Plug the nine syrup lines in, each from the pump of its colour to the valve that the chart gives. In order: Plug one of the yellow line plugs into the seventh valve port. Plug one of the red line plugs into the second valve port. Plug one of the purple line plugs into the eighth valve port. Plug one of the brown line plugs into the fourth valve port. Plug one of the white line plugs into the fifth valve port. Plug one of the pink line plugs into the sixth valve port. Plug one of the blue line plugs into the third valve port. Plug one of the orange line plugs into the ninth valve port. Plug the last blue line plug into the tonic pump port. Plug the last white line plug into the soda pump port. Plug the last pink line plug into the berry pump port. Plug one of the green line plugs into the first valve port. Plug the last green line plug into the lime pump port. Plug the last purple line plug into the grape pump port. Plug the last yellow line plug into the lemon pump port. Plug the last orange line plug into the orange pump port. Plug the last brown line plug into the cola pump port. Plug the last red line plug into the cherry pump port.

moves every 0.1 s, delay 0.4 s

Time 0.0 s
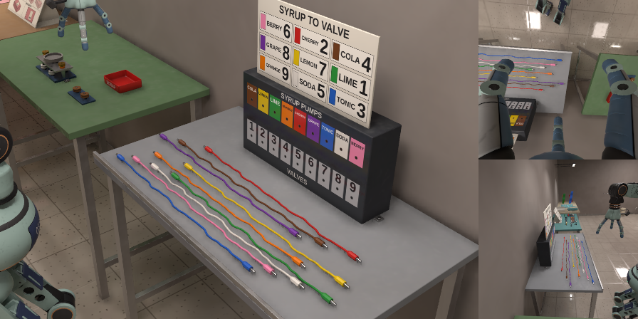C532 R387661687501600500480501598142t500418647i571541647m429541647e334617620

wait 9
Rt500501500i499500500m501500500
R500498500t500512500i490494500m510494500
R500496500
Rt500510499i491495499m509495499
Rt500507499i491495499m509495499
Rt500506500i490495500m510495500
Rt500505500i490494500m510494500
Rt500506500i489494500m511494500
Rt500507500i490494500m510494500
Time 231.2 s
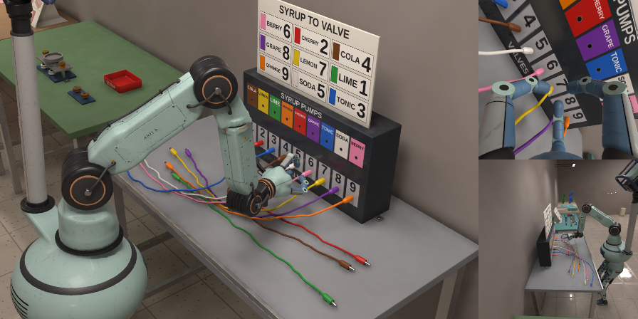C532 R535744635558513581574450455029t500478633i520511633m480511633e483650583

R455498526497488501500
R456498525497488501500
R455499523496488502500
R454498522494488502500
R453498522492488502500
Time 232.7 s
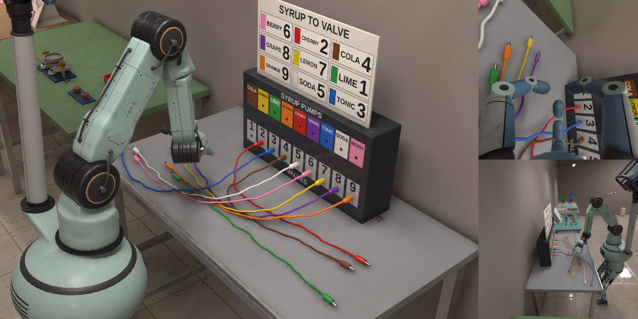C532 R458741673498546589586455525029t500478633i520511633m480512633e445626601

R454497516484489497500
R460497513486491497500
R464498511487492497500
R468499510489492497500
R472499510491494497500
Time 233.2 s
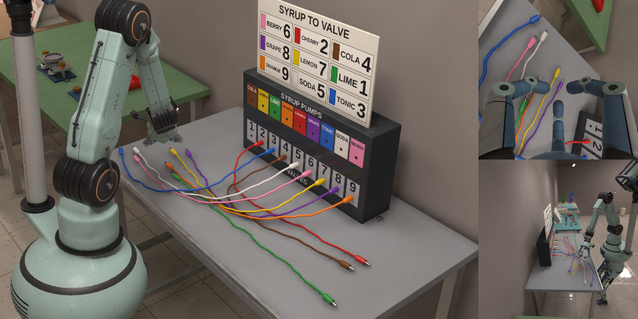C532 R432740681484570570576464554029t500478633i520511633m480512633e428619599

R474499509491495497500
R476500508492495498500
R476508507493496498500
R476518507495497499500
R483520505
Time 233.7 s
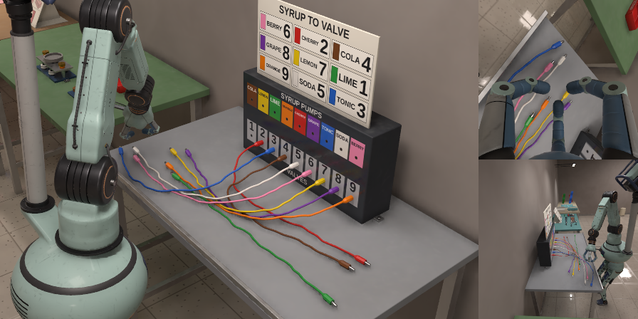C532 R414740686481584550566473570029t500478633i520511633m480512633e421619601

R492518502
R498514500500500500500
R500511499
R500506500
hold
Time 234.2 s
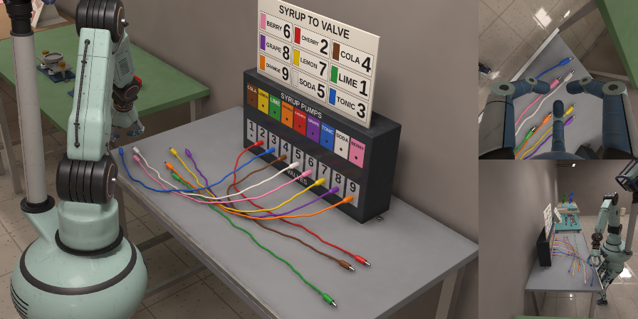C532 R403747689481589541561477576029t500478633i520511633m480512633e417623610

hold
R514501514503500501500
R528504529506501502500
R533505536507501503500
R528506535507501503500
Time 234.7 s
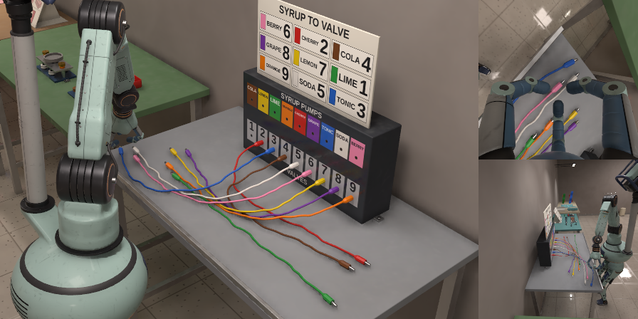C532 R402751689481589541561477576029t500478633i520511633m480512633e417625612

R511508530507501503500
R493510524507502502500
R474510508504502501500
R462509492500502500500
R464510486497502499500
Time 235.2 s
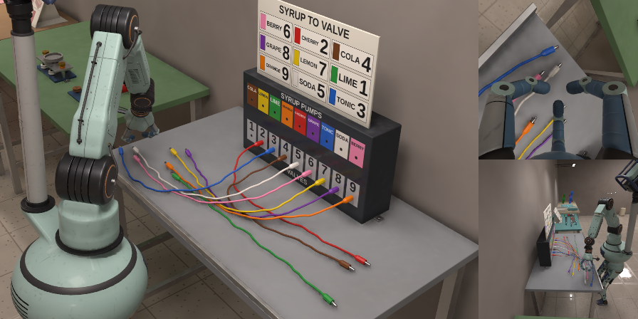C532 R415754705478583551563473573029t500478633i520511633m480512633e425633621

R473514488495501498500
R484516493
R493515497498500500500
R498512498
R498508499
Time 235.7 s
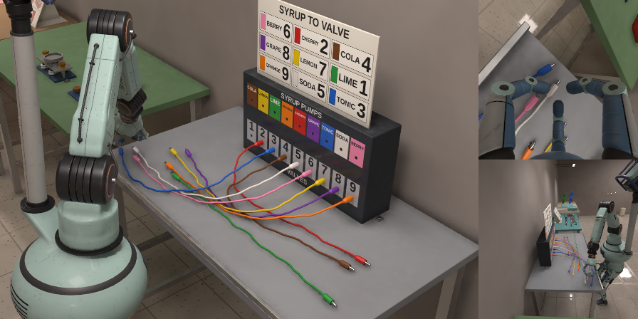C532 R400759705479582553566472570029t500478633i520511633m480512633e416635625

R499505499
hold
R500500500
hold
R500500501
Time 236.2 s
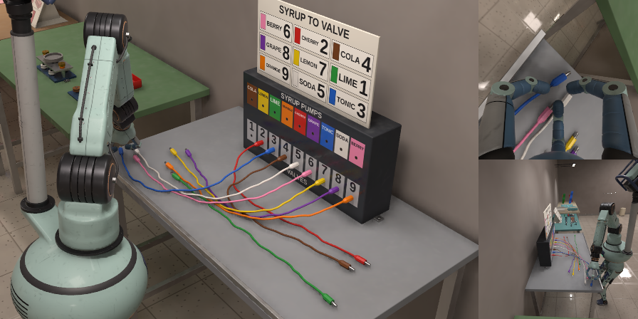C532 R397766704480584550565473571029t500478633i520511633m480512633e415638628

R499504505500502500500
R498508510500503500500
R497510512500503500500
R498510511500503500500
R499509510
R499509507500501500500
